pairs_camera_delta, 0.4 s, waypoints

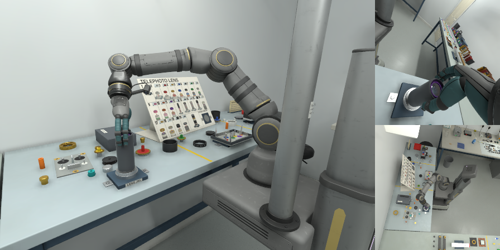R -175 35 561, -2 96 27, 16 27 -95, 58, tips 13 4 105, 20 74 106, 5 74 106. Base. Camera 314, 2 -96 -27

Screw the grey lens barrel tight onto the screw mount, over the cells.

position x=+1 y=+1 z=+1 rotation rx=+0.4 ry=-19.0 rz=-6.1 grip=+1 thumb thumb_x=+0 thumb_y=+0 thumb_z=+0 index index_x=+1 index_y=+1 index_z=+0 middle middle_x=+0 middle_y=+0 middle_z=+0 | base forward=+0 left=+0 turn_left=+0.0
